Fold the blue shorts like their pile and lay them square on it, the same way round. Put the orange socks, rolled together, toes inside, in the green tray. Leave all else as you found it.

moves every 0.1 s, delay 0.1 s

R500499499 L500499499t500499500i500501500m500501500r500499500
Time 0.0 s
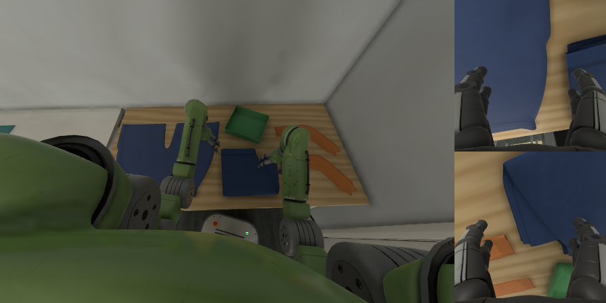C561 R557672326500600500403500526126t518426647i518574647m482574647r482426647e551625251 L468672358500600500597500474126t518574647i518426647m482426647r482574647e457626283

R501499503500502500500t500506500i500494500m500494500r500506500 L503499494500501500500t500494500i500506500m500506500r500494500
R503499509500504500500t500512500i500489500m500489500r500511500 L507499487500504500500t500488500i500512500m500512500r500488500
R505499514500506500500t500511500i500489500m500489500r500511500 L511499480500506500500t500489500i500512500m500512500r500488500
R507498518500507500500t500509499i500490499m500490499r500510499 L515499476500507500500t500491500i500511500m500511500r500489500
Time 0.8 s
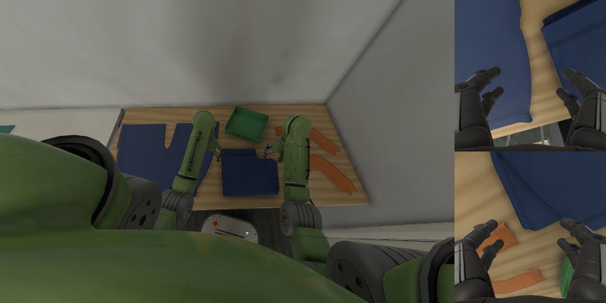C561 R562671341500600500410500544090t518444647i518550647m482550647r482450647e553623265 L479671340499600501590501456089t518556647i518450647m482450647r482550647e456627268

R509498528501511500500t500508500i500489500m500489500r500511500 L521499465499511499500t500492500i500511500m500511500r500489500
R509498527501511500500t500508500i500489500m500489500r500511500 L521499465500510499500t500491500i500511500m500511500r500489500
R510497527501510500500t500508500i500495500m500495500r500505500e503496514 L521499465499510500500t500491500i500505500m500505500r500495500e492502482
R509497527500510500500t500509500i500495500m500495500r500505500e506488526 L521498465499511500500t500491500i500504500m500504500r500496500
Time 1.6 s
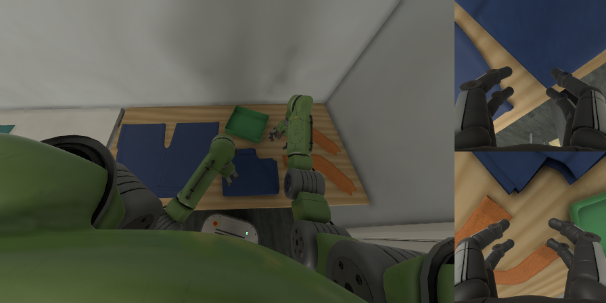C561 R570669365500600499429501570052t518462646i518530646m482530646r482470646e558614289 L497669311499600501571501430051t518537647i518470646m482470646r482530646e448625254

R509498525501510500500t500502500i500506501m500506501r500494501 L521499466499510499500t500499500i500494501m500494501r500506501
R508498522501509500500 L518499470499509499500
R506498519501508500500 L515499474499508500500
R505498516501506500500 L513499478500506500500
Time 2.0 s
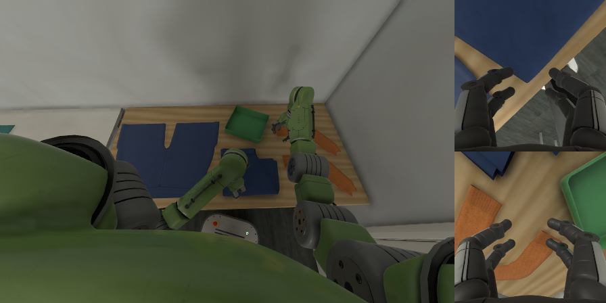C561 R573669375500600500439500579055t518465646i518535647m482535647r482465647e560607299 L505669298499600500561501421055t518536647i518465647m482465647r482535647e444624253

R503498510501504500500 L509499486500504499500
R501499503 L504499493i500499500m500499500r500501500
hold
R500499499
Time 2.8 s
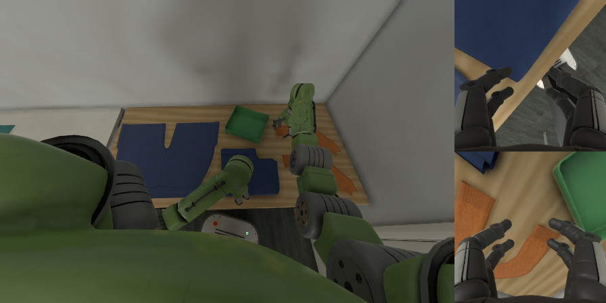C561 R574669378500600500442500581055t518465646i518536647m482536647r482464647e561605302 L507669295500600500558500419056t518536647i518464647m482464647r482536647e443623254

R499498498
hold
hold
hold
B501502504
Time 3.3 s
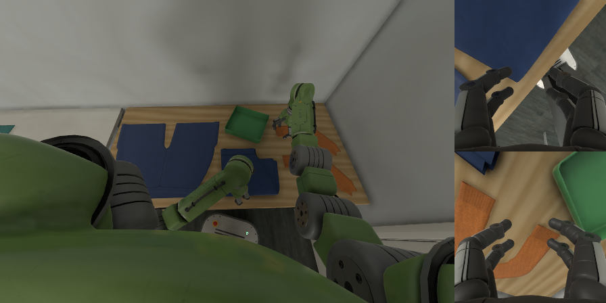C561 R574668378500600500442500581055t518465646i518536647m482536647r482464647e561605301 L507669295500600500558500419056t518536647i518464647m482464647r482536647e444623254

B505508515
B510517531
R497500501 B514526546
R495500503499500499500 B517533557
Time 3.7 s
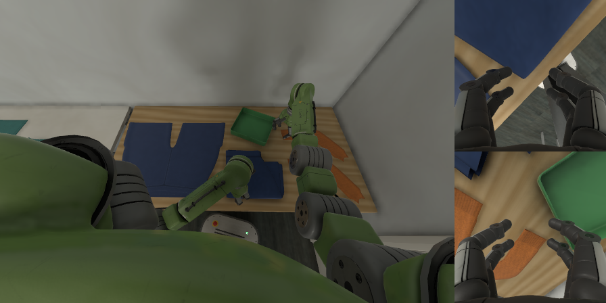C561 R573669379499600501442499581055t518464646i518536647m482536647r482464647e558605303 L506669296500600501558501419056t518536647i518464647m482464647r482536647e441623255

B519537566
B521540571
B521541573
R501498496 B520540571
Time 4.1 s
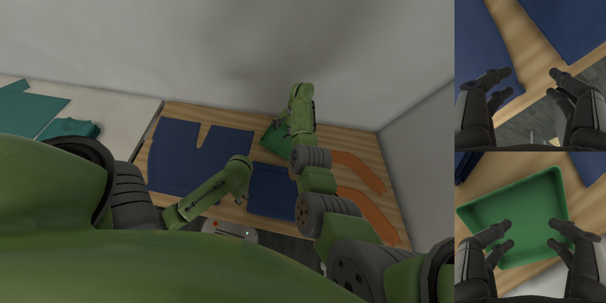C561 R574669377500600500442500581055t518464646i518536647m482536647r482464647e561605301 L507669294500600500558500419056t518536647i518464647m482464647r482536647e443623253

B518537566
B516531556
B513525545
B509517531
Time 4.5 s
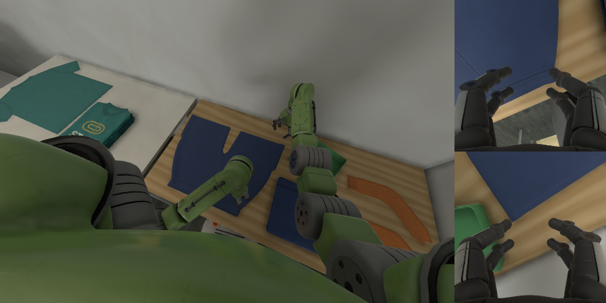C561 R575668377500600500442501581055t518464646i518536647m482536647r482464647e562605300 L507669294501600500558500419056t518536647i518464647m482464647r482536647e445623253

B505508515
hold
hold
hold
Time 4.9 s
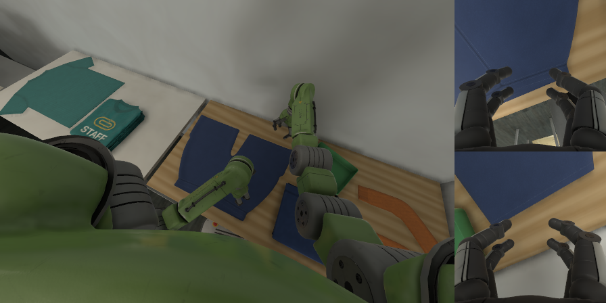C561 R574668377500600500442500581055t518464646i518536647m482536647r482464647e561605301 L507669294500600500558500419056t518536647i518464647m482464647r482536647e444623254

hold
hold
hold
hold
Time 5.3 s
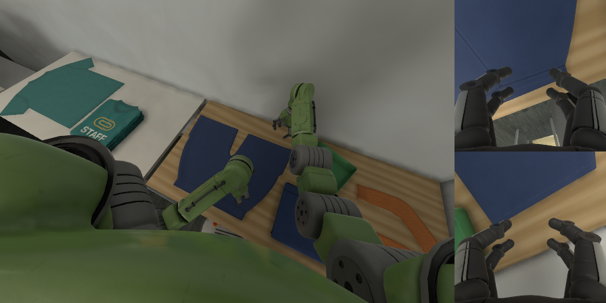C561 R574669378500600500442500581055t518464646i518536647m482536647r482464647e561605301 L507669295500600500558500419056t518536647i518464647m482464647r482536647e444623254

hold
hold
B500501502
B503504510
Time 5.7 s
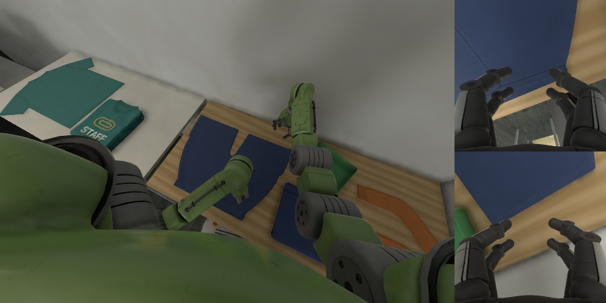C561 R574669378500600500442500581055t518464646i518536647m482536647r482464647e560605302 L507669295500600500558500419056t518536647i518464647m482464647r482536647e443623254

B507510523
B510517537
B513524550
B516529561
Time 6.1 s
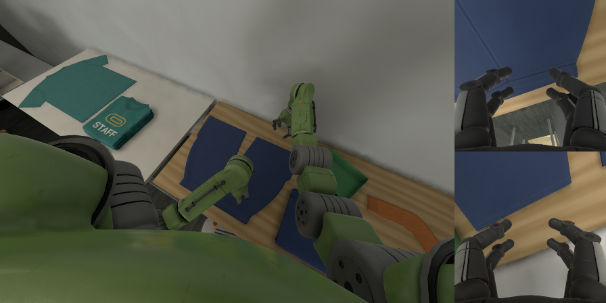C561 R573669378499600500442500581055t518464646i518536647m482536647r482464647e559605303 L506669295500600500558500419056t518536647i518464647m482464647r482536647e442623255

B518532569
B519534573
B519535574
B518534573
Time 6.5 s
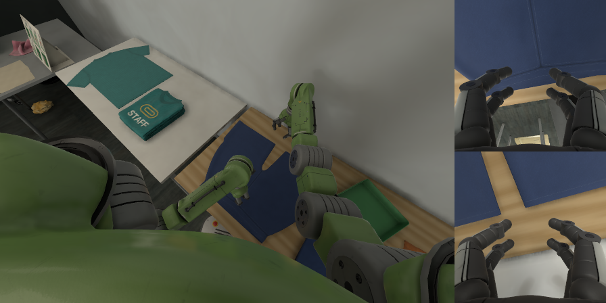C561 R574669377500600500442500581055t518464646i518536647m482536647r482464647e561605301 L507669294500600500558500419056t518536647i518464647m482464647r482536647e443623253

B517532569
B515528561
B513523550
B510518539
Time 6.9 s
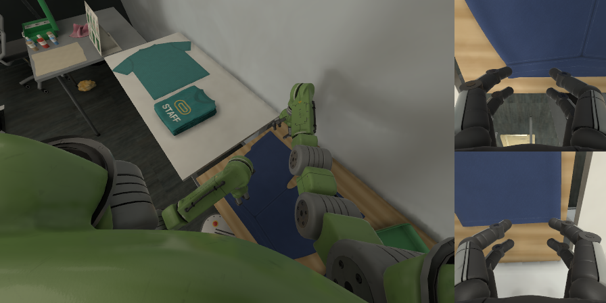C561 R574669377500600500442501581055t518464646i518536647m482536647r482464647e562605300 L507669294501600500558500419056t518536647i518464647m482464647r482536647e444623253

B507511525
hold
hold
hold
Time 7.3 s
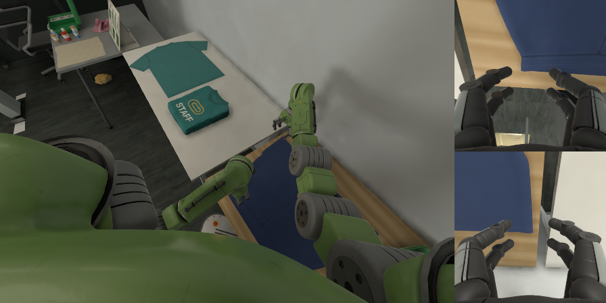C561 R575669377500600500442500581055t518464646i518536647m482536647r482464647e562605301 L507669294500600500558500419056t518536647i518464647m482464647r482536647e444623253

hold
hold
hold
hold
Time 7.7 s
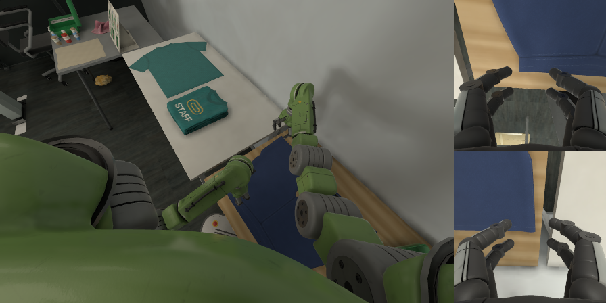C561 R574669378500600500442500581055t518464646i518536647m482536647r482464647e561605302 L507669295500600500558500419056t518536647i518464647m482464647r482536647e443623254

hold
hold
hold
R504505498 L501505501
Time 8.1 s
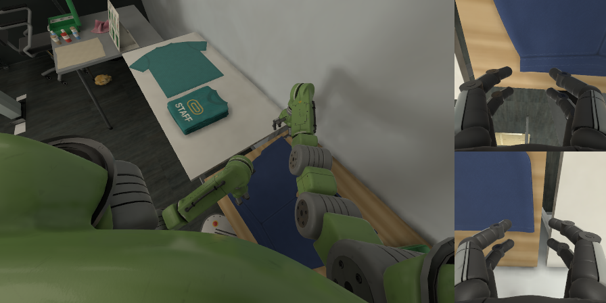C561 R574668378500600500442500581055t518464646i518536647m482536647r482464647e561605302 L507669295500600500558500419056t518536647i518464647m482464647r482536647e443623254

R508512499500501500500 L502512503500501500500
R511517499500502500500 L502518504500502500500
R512520499 L502520504500502500500
R510522498501502500500 L502522503500502500500
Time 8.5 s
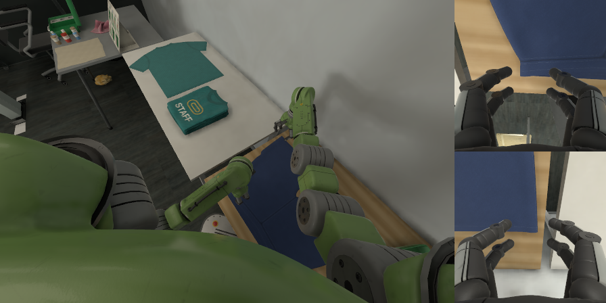C561 R578676378500600499443500582055t518464646i518536647m482536647r482464647e563605302 L508676296500600500556500417056t518536647i518464647m482464647r482536647e445626254

R507523498501502500500 L502523502
R504523499 L501523500501501500500
R501522499500501500500 L500523499
R500519499 L499521499500501499500
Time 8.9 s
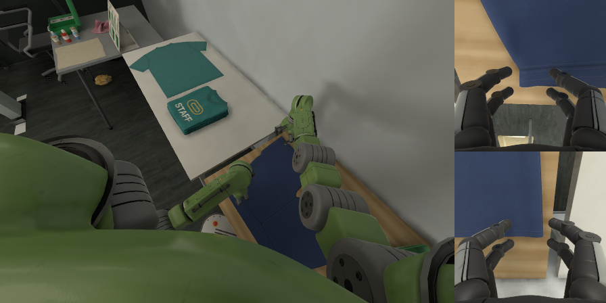C561 R580686378500600500445500584055t518464646i518536647m482536647r482464647e564605304 L508686297499600500555501417056t518536647i518464647m482464647r482536647e445630254

R499515499 L499516500
R499509498 L500508499
L500502499
R500499498
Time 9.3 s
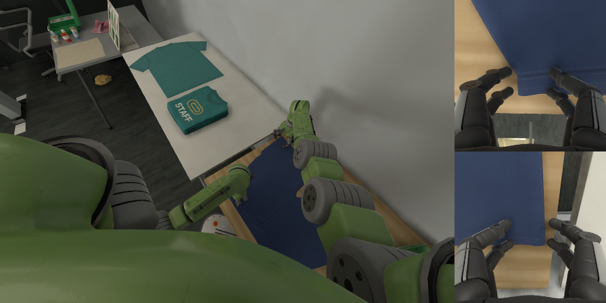C561 R580690377500600500445500584055t518464646i518536647m482536647r482464647e565604305 L508690297500600500555500416056t518536647i518464647m482464647r482536647e444631254

hold
hold
L500500499
R500500499 L500501499
R500502499 L500502499
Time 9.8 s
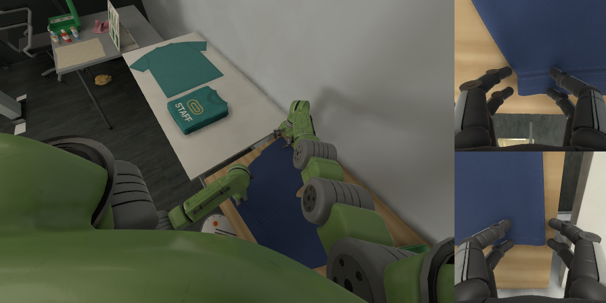C561 R580691378500600500445500584055t518464646i518536647m482536647r482464647e565604306 L508691297500600500555500416056t518536647i518464647m482464647r482536647e444631254

R500503499 L500503499
R499502499 L500504499
R499502498 L500503499
R499502498 L499503499
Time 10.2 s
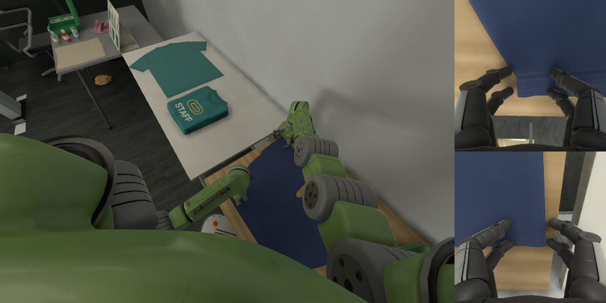C561 R580692378500600500445500584056t518464646i518536647m482536647r482464647e565602307 L508692297500600500555500416056t518536647i518464647m482464647r482536647e444631254

L499503499
R499502498
hold
Rt500499500
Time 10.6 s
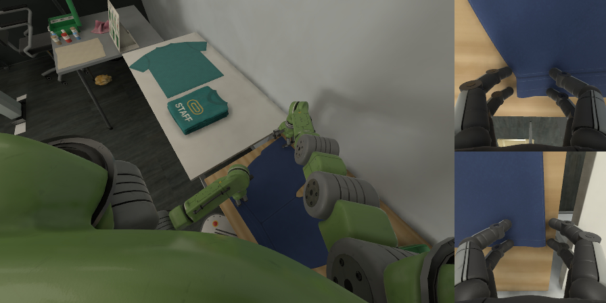C561 R580692378500600500445500584056t518464646i518536647m482536647r482463646e565601308 L509692297501600500555499416056t518536647i518464647m482464647r482536646e445631254

Lr500501501
R500502497t500505500i500495500m500495500r500505500 Lt500495500i500505500m500505500r500496501
R501502496t500505500 L500502498
R501502495t500505500i500495500m500495500 L501502497501500501500t500495500i500505500m500505500r500495500
R501501496t500505500i500495500m500495500r500504501 L501502496t500495500i500505500m500505500r500495500
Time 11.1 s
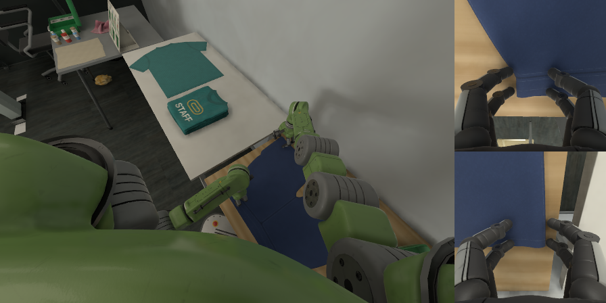C561 R581692378500600500445500584049t518467647i518532647m482532647r482466646e565602307 L509692297501600499555499416049t518532647i518468647m482468647r482533646e445631255

R501501496t500505500i500495500m500495500r500504501 L501502497t500495500i500505500m500505500r500495500
R501502495t500505500i500495500m500495500r500504500 L501502497t500495500i500505500m500505500r500496501
R501502495t500505500i500495500m500495500r500505500 L500502497t500495500i500505500m500505500r500496501
R501502495t500505500i500495500m500495500r500505500 L500502496t500495500i500506500m500505500r500496501
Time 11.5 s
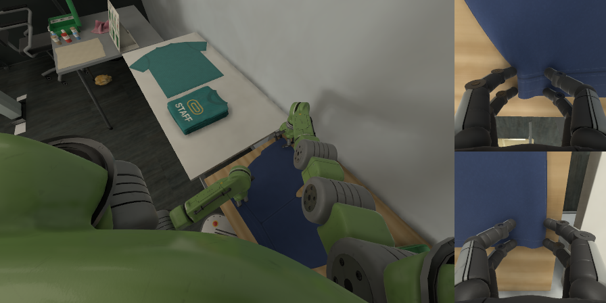C561 R582692376500600500445500584038t518473647i518527647m482527647r482471646e565605305 L510692296500600500554500416038t518527647i518473647m482473647r482528646e445631255

R501502496t500505500i500495500m500495500 L501502496t500495500i500506500m500506500r500495500
R501502496t500505500i500495500m500495500r500504501 L501503496t500494500i500506500m500506500r500495500
R501502496t500505500i500495500m500495500r500504501 L500502497t500495500i500506500m500506500r500496501
R501502496t500505500i500494500m500495500r500504501 L500502497t500494500i500506500m500506500r500496501
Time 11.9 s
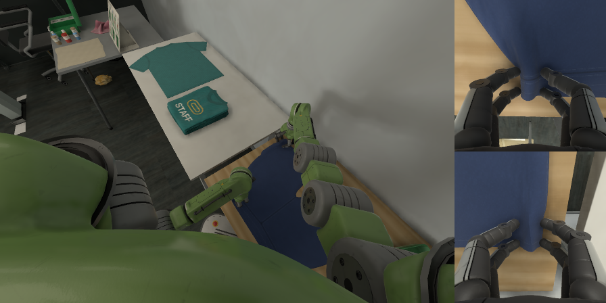C561 R582692376500600500445500584028t518478647i518521647m482521647r482476646e565607304 L511692295500600500555500416027t518522647i518478647m482479647r482523646e444631255

R501502496t500505500i500494500m500495500r500505500 L500503497t500494500i500506500m500506500r500496501
R501502496t500505500i500494500m500494500r500505500 L500503496t500494499i500507499m500506499r500495500
R501502495t500505500i500494500m500494500r500505500 L500503496t500494499i500507499m500506499r500495500
R501502496t500505500i500494500m500494500 L500503497t500494499i500506499m500506499r500495500
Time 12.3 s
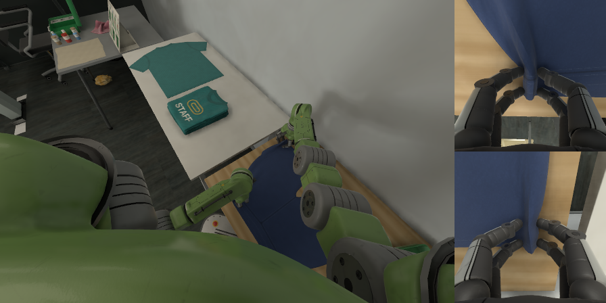C561 R583692374500600500445500584016t518483647i518515647m482515647r482481646e565609302 L511692294500600500555500416015t518516647i518485647m482485647r482517646e444631255

R501502496t500505500i500494500m500494500r500504501 L500502497t500495500i500506500m500505500r500496500
R501502496t500505500i500494500m500494500r500504501 L500502497t500495500i500505500m500505500r500496500
R501502496t500505500i500493500m500494500r500504501 L500502496t500495500i500506500m500505500r500496501
R501502496t500506500i500492499m500494500r500505500 L500503496t500494500i500507500m500505500r500496501
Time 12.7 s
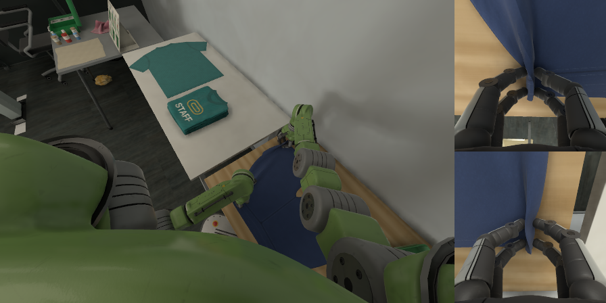C561 R584692373500600500445500584007t518488647i518511648m482509647r482486647e566610301 L512692293500600500555500416006t518511647i518489647m482490647r482513646e444631256

R501503496t500506499i500491498m500493499r500506499 L500503497t500494499i500507499m500506499r500496500
Rt500501499i500496498m500492499r500506500 Li500503499m500508499r500495500
Rr500506500 Lt500499499m500504499r500494500
Rt500503499i500494498m500495498r500503499 Lr500497499
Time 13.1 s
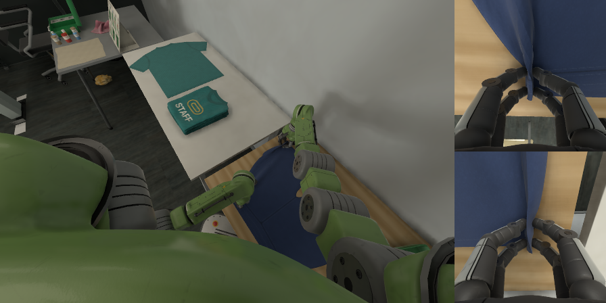C561 R584692373500600500445500584005t518489647i518510648m482507649r482488648e566611300 L512692292500600501555500416004t518509648i518489648m482490649r482511647e444631256

Rt500514494i500480490m500480489r500517491 Lt500487494i500520491m500519490r500485492
Rt500524488i500467480m500467478r500530482 Lt500477488i500533481m500534480r500471483
Rt500529482i500459470m500459468r500539473 Lt500471482i500542471m500542470r500462474
Rt500528483m500459469r500539474 Lt500471482
R501499497m500460470 L499501498
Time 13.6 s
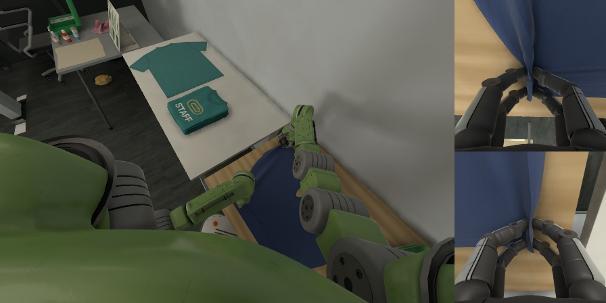C561 R584692373500600500445500584000t518492646i518508647m482506648r482489646e566611300 L512692292500600500555500416001t518508647i518491647m482492648r482509646e444631256

R502493496i500460471 L499499498
R503487495 L500496497
R503482493 L500493497
R504479491 L500491496
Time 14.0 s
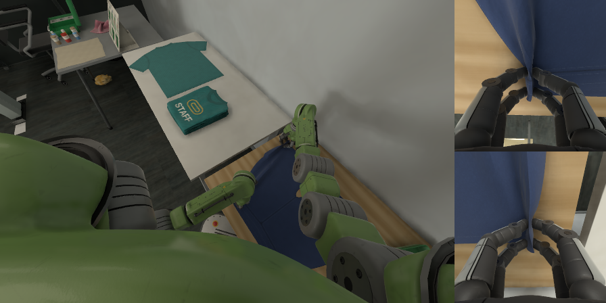C561 R585687370500600500445500584000t518492646i518508647m482506648r482489646e565613296 L512690291500600500555500416001t518508647i518491647m482492647r482509646e444630255

R505478490 L500491496
R506477489 L501491496e502501501
R508476487 L502492496
R509476486 L502492497
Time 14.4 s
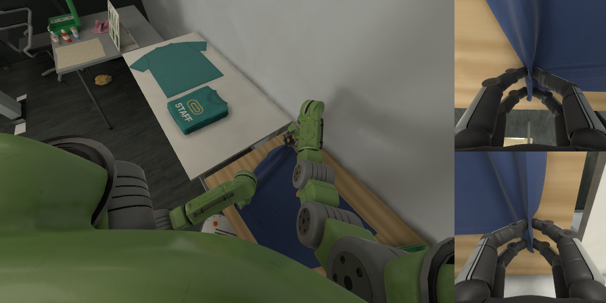C561 R588678366500600500445499584000t518492646i518508647m482506648r482489646e566615292 L513687290500600500555500416001t518508647i518491647m482492647r482509646e444630256

R509477484 L502492496
R509477483 L502491495
R510477482 L502492495
R510478482 L502492496
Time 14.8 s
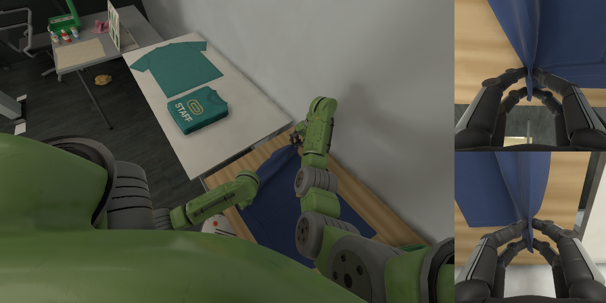C561 R592668359500600501445499584000t518492646i518508647m482506648r482489646e567616286 L514683289500600500555500416001t518508647i518491647m482492647r482509646e444629256

R510479482 L503491495
R510479483 L503490495
R510479482 L503490494
R511479482 L503490494
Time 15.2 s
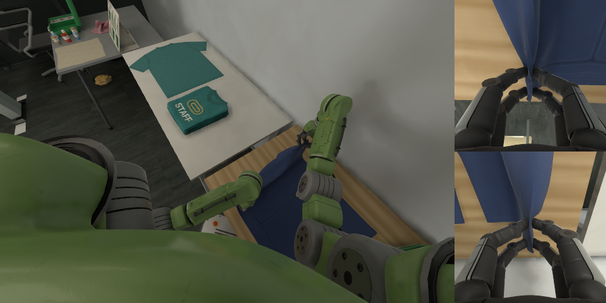C561 R596660352500600501445499584000t518492646i518508647m482506648r482489646e568615282 L515679287500600500555500416001t518508647i518491647m482492647r482509646e445628257

R511480481 L503490494
R510480481 L504490493
R510482482 L504490493
R510484483 L504491494
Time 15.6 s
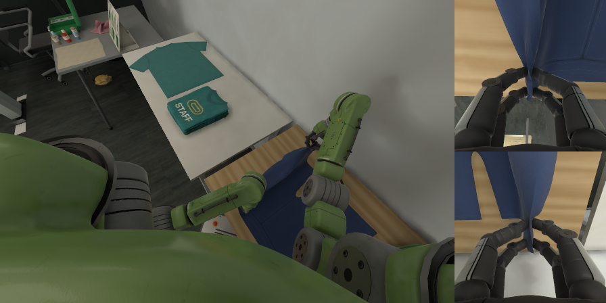C561 R601651345500600501445499584000t518492646i518508647m482506648r482489646e569612278 L517675284500600500555500416001t518508647i518491647m482492647r482509646e446626258

R509486484 L503492494
R507487487 L502492494
R506489489 L502493495
R504492491 L501495496499500500500
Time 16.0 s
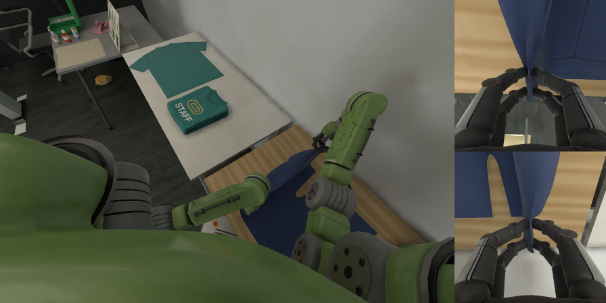C561 R604646339500600500445500584000t518492646i518508647m482506648r482489646e570608274 L519672282500600500555500416001t518508647i518491647m482492647r482509646e447624258

hold
hold
hold
hold
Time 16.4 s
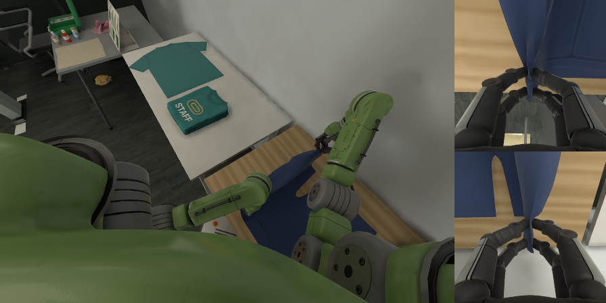C561 R605645338500600500445500584000t518492646i518508647m482506648r482489646e570608274 L519671282500600499555500416001t518508647i518491647m482492647r482509646e447624259

hold
hold
hold
hold
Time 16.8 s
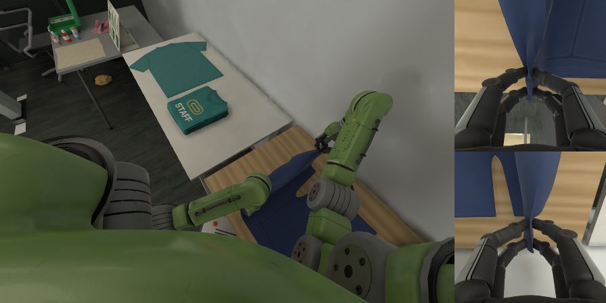C561 R605645338500600500445500584000t518492646i518508647m482506648r482489646e570608274 L519671282500600499555500416001t518508647i518491647m482492647r482509646e447624259

hold
hold
hold
hold
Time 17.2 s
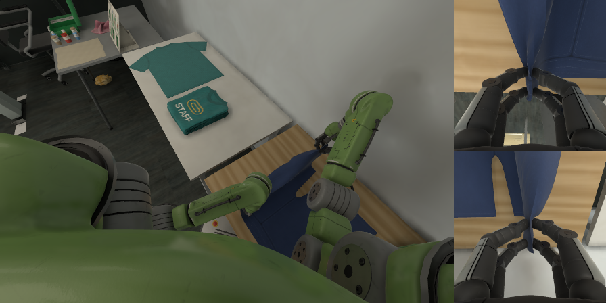C561 R605646338500600500445500584000t518492646i518508647m482506648r482489646e570608274 L519672282500600499555500416001t518508647i518491647m482492647r482509646e447624258

hold
hold
hold
hold
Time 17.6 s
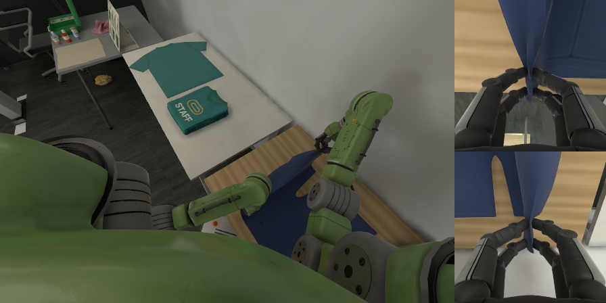C561 R605645338500600500445500584000t518492646i518508647m482506648r482489646e570608274 L519672282500600499555500416001t518508647i518491647m482492647r482509646e447624259

hold
hold
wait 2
B499499500
B494494500
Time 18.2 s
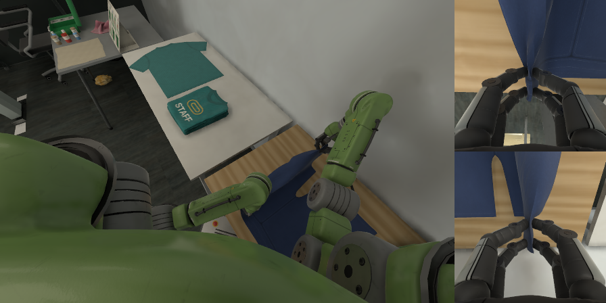C561 R605645338500600500445500584000t518492646i518508647m482506648r482489646e570608274 L519672282500600499555500416001t518508647i518491647m482492647r482509646e447624258

L499499498 B486484500
B476473500
R504498494 B468465500
Re499494499 B462458500
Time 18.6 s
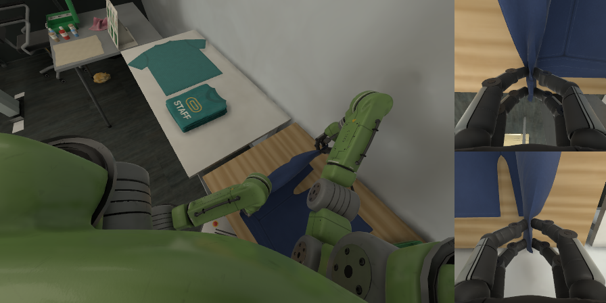C561 R606645336500600499445501584000t518492646i518508647m482506648r482489646e573608268 L520671280500600499555499416001t518508647i518491647m482492647r482509646e450624253

Re498491499 B459455500
Re499493501 B459455500
B461458500
B466463500
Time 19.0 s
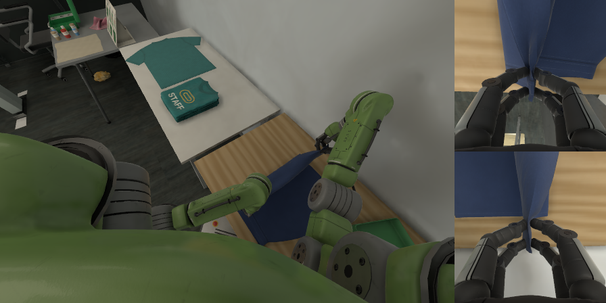C561 R605646338499600500445500584000t518492646i518508647m482506648r482489646e571606272 L518672282499600500555500416001t518508647i518491647m482492647r482509646e448624257

B473471500
B482480500
L497500502 B492490500
hold
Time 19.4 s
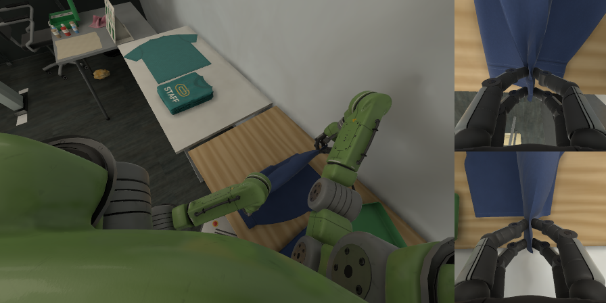C561 R604646339499600500445499584000t518492646i518508647m482506648r482489646e569606275 L518672283499600500555500416001t518508647i518491647m482492647r482509646e446624260

hold
hold
hold
hold
